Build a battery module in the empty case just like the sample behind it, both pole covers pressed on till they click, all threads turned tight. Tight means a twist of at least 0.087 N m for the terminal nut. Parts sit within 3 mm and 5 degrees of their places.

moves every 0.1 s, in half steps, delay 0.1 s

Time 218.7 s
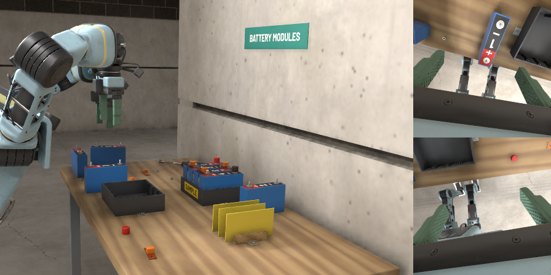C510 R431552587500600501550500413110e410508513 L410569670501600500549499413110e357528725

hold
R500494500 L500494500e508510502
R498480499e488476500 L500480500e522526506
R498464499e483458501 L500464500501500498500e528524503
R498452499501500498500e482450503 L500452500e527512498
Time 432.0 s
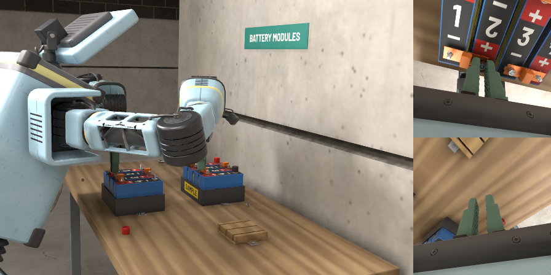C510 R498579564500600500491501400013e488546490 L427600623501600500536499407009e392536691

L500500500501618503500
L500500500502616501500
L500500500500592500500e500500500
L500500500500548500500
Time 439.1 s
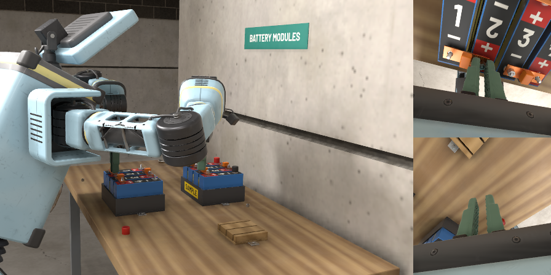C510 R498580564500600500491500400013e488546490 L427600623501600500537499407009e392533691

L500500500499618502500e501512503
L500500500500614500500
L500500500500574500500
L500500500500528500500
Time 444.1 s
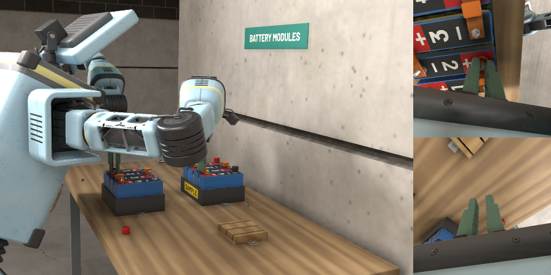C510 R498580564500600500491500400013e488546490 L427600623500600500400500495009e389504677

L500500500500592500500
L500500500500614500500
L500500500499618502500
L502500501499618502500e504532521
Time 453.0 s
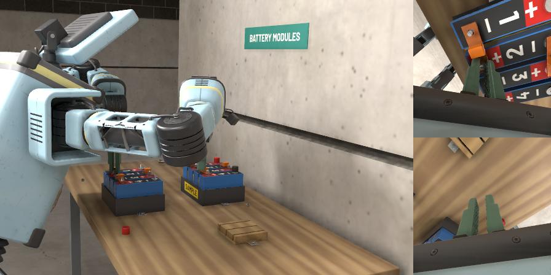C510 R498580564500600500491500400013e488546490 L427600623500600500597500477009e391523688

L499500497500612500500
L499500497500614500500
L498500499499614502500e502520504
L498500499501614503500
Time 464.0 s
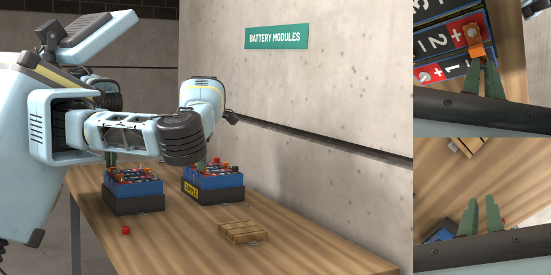C510 R498580564500600500491500400013e488546490 L422599634501600500401501514009e381530699

L500504500500614500500e502514501
L500504500500618500500
L500504500500616500500
L500504500500616500500e499508502
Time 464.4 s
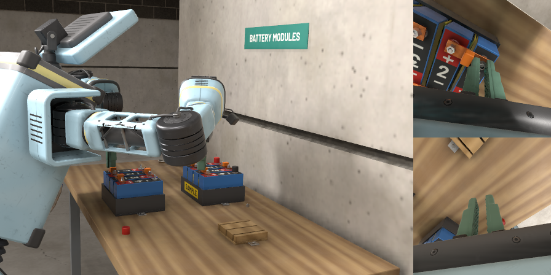C510 R498580564500600500491500400013e488546490 L422600634501600499445501584009e381533699

Re500502500 L500504500500616500500
L500504500502616501500
L500502500502616501500e501508503
L500502500500616500500
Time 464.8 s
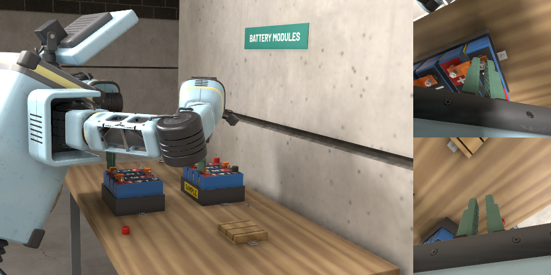C510 R498580564500600500491500400013e488546490 L422600634501600500529500596009e381536700

L500502500499616502500
L500502500500616500500
L500502500500616500500e500504500
L500502500502616501500
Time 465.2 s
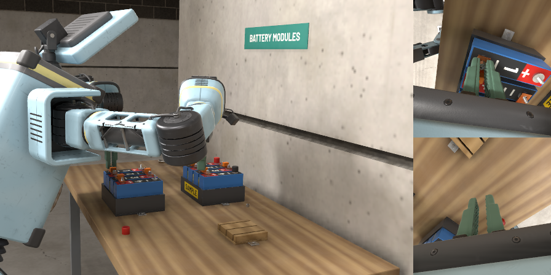C510 R498580564500600500491500400013e488546490 L422600634501600499592499539009e381538700

L500502500502616501500
L502502501500616500500
L502502501500616500500e499504502
L502502501500616500500
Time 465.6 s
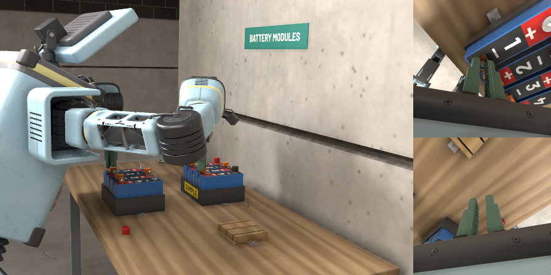C510 R498580564500600500491500400013e488545490 L422600634501600499589499455009e382539700

L500502500502616501500
L500502500502616501500
L500502500500616500500
L502502501500614500500e498502503
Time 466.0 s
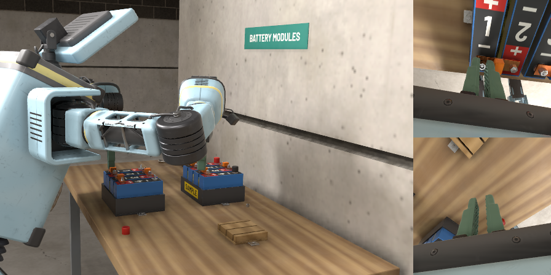C510 R498580564500600500491500400013e488545490 L422600634501600500522500403009e382541700

L502502501500616500500
L500502500502608501500
L500502500500566500500
L500502500500524500500
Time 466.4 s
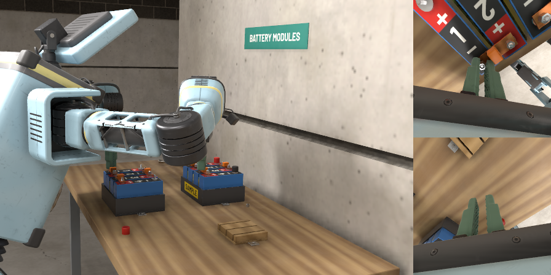C510 R498580564500600500491500400013e488546490 L422600634501600500446500416009e382542700

hold
hold
L502502501500500500510
L502502501500500500505
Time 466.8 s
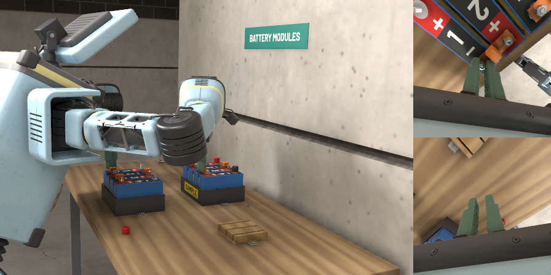C510 R498580564500600500491500400013e488546490 L422600634501600500442500419010e382542700

L500500500
hold
L500492500
L500480500
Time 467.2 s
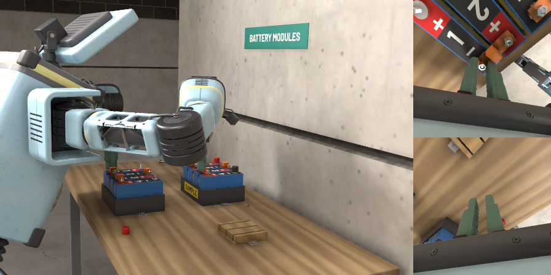C510 R498580564500600500491500400013e488546490 L422600634501600500442500419014e382542700

L500480500500474500500
L500490500500428500500e497480501
L500498500500398500500
L500500500500388500500
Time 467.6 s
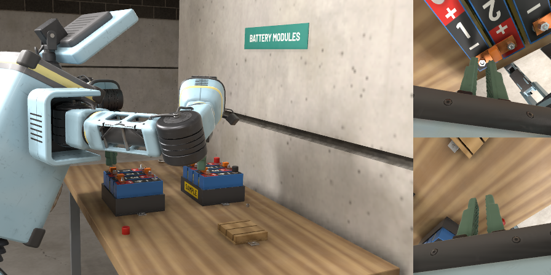C510 R498580564500600500491500400013e488546490 L423597634501600500473500404014e382539700

L500500500500386500500
L500500500500384500500
L500500500500382500500e497484501
L500500500501382498500
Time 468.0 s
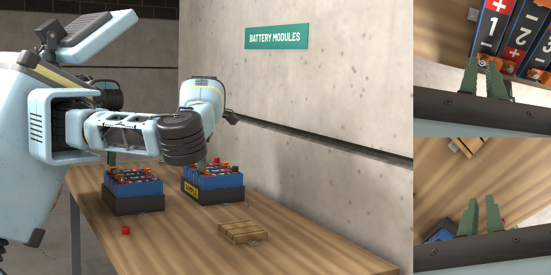C510 R498580564500600500491500400013e488546490 L422597634500600500556500417014e382538700

L500500500501380498500
L498500499498382499500
L500500500498382499500e495484501
L500500500500382500500
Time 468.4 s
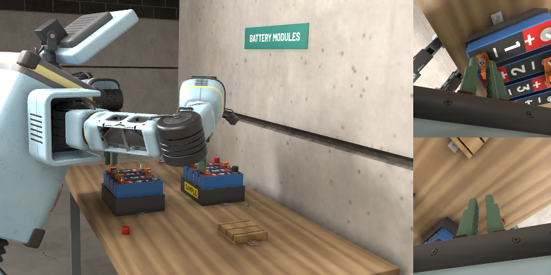C510 R498580564500600500491500400013e488546490 L422597634501600499600499492014e381535700

L500500500500380500500
L500500500500382500500
L500498500500382500500e498484499
L500500500500380500500
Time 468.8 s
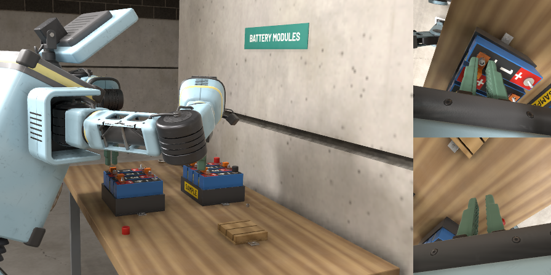C510 R498580564500600500491500400013e488545490 L422597634500600499569500573014e381533699

L500500500500382500500
L500498500501382498500e498480496
L500500500501380498500
L500500500500382500500
